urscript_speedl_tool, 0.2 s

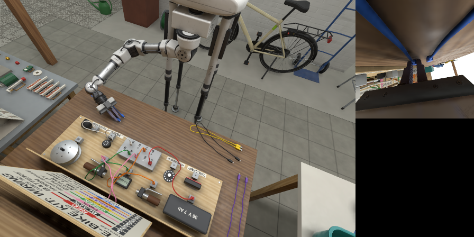R -293 843 549, 64 57 -51, 63 0 78, 11. Base. Camera 1658, 7 83 56, 100 -9 0

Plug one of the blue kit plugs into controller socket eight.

speedl(in_tool([0.000, 0.000, 0.000, 0.00, 0.00, 0.00]), a=5)
rq_move(255)
set_base([0.000, 0.000, 0.00])
